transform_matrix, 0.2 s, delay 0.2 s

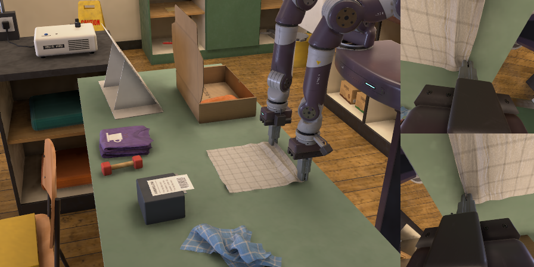R 367 -116 13, 4 0 -100, 100 0 4, 2. L 365 113 13, 2 1 -100, -100 -1 -2, 2. Base. Camera 974 1241 815, -22 -86 -47, -97 25 -1
right matrix: -0.003 0.999 0.037 0.367 1.000 0.003 -0.003 -0.116 -0.003 0.037 -0.999 0.013; gripper: 0.002
left matrix: 0.005 -1.000 0.021 0.365 -1.000 -0.005 0.014 0.113 -0.014 -0.021 -1.000 0.013; gripper: 0.002
base: 0.000 0.000 0.000

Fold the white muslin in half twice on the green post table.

right matrix: -0.003 0.999 0.036 0.370 1.000 0.003 -0.003 -0.116 -0.003 0.036 -0.999 0.016
left matrix: 0.006 -1.000 0.021 0.367 -1.000 -0.006 0.014 0.114 -0.013 -0.021 -1.000 0.017; gripper: 0.004
